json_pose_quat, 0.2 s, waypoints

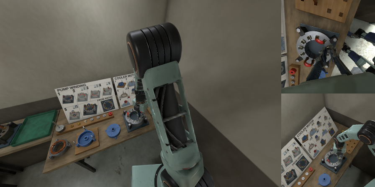R 424 111 72, -1 1 -100, -66 -76 0, 13. Base. Camera 4 131 695, 74 -4 -67, -5 -100 0
{"arm": {"position": [0.424, 0.111, 0.072], "rotation": [0.002, -0.937, 0.350, 0.003], "gripper": 0.013}, "base": [0.000, 0.000, 0.000]}

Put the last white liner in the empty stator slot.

{"arm": {"position": [0.424, 0.111, 0.065], "gripper": 0.007}}
